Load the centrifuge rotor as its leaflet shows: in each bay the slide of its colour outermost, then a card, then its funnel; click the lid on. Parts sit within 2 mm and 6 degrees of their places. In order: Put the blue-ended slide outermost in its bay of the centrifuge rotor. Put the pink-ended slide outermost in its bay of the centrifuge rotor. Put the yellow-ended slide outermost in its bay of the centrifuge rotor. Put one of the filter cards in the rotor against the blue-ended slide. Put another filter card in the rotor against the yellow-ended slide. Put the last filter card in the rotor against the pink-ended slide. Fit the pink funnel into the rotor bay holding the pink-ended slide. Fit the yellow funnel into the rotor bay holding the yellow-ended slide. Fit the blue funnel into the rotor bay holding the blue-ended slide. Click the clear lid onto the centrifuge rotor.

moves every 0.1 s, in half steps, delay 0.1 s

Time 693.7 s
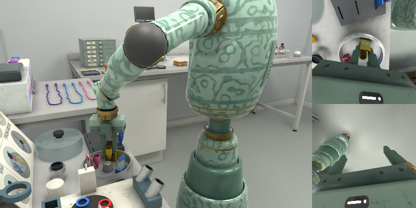C519 R585549646500600500540500591110e525507608 L459604431498600499600502498024e494510382

L500500500500500500513
hold
hold
hold
L500492500
L500476500
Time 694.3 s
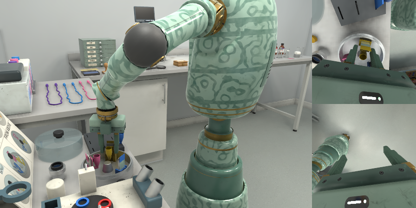C519 R585549646500600500541500591110e525506608 L459604431499600499600501498037e494510382

L502460501500496500500
L503444503500490500500
L501442513500472500500
L502460533503438499500
L505480547503408499500
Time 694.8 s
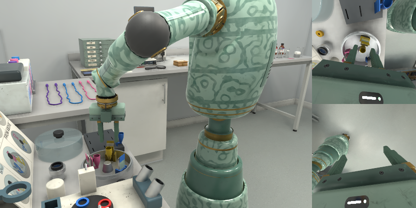C519 R585549646500600500541500591110e525506608 L460592433498600499599502516037e495505380

L505492552502396501500
L506498554502394501500
L506500554501392503500
L505500552501392503500
L505500552501392503500
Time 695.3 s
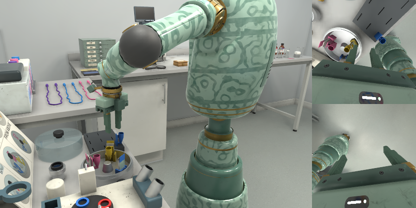C519 R585549646500600500540500591110e525506608 L461590448496600499541502591037e490515386

L506506550501396503500
L506522545501404503500
L505534536499422502500
L503540520499458502500
L502534505
